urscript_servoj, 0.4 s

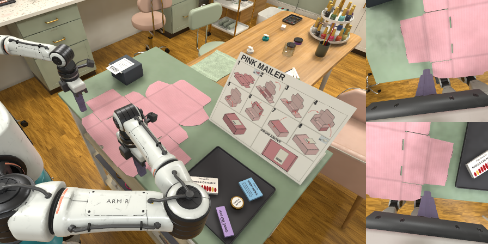R joints 78 49 -89 125 79 -90 82, 357 -187 34, 0 -4 -100, -11 -99 4, 0. L joints 78 53 -87 116 80 -89 56, 402 230 35, 0 3 -100, -11 -99 -3, 0. Torso joints 388. Base. Camera 107 -594 776, 51 45 -74, 66 -75 0
servoj([1.3636, 0.8579, -1.5528, 2.1740, 1.3720, -1.5713, 1.4294]) # right
rq_move(255) # right
servoj([1.3596, 0.9302, -1.5146, 2.0244, 1.3919, -1.5547, 0.9828]) # left
rq_move(255) # left
set_torso([0.388])
set_base([0.000, 0.000, 0.0000])

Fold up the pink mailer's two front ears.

servoj([1.3429, 0.8531, -1.5649, 2.1630, 1.3449, -1.5550, 1.4265]) # right
servoj([1.3375, 0.9263, -1.5249, 2.0158, 1.3684, -1.5360, 0.9902]) # left
set_base([0.000, 0.000, 0.0002])
